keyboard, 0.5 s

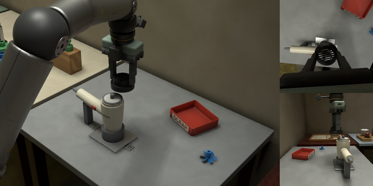R -41 594 995, 0 100 0, 86 0 -51, 54. Camera 804, 1 55 84, 100 -2 0

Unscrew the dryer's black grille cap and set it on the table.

> d54 f72 w42 e9 x10
